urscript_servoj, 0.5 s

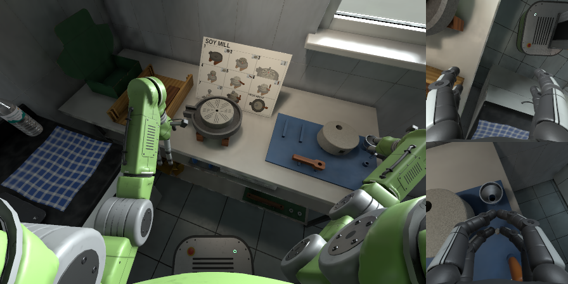R joints 53 -2 71 28 31 -77 95, 470 -662 104, 43 -34 -84, -62 -79 0, 0, tips 19 -7 146, 18 7 146, -18 12 147, -18 -12 147. L joints -4 -26 89 52 114 154 120, 466 168 160, 0 0 -100, -100 -2 0, 126, tips 18 74 147, 18 -74 147, -18 -74 147, -18 74 147. Torso joints 671. Base. Camera 102 -2 754, 53 0 -85, 0 -100 0
servoj([0.9327, -0.0340, 1.2473, 0.4849, 0.5384, -1.3505, 1.6601]) # right
rq_move(255) # right
set_thumb([0.019, -0.007, 0.146]) # right
set_index([0.018, 0.007, 0.146]) # right
set_middle([-0.018, 0.012, 0.147]) # right
set_ring([-0.018, -0.012, 0.147]) # right
servoj([-0.0736, -0.4488, 1.5613, 0.9030, 1.9962, 2.6962, 2.0885]) # left
rq_move(0) # left
set_thumb([0.018, 0.074, 0.147]) # left
set_index([0.018, -0.074, 0.147]) # left
set_middle([-0.018, -0.074, 0.147]) # left
set_ring([-0.018, 0.074, 0.147]) # left
set_torso([0.671])
set_base([0.000, 0.000, 0.0000])

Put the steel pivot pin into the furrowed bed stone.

servoj([0.7408, -0.2041, 1.4845, 0.5609, 0.5639, -1.5227, 1.8097]) # right
set_thumb([0.019, -0.005, 0.145]) # right
set_index([0.018, 0.003, 0.145]) # right
set_middle([-0.018, 0.006, 0.145]) # right
set_ring([-0.018, -0.005, 0.145]) # right
set_base([0.000, 0.000, 0.0001])
